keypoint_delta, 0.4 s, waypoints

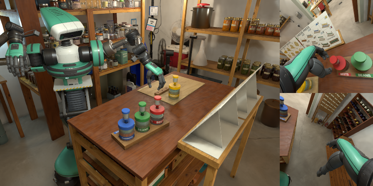R -606 330 920, 0 100 0, 31 0 -95, 96, tips 15 -12 123, 21 106 124, 4 106 125, -13 107 122, -28 104 102. L 85 435 948, 0 100 0, -90 0 44, 38, tips 15 -21 124, 23 -73 126, 6 -74 126, -10 -40 66, -21 -39 60. Base. Camera 686, 0 45 89, 100 0 0

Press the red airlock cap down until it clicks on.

R500500501499500499499499499 L444462562462500519538501482t500521500i500480500m500480500r499500500l500500500 B500500500
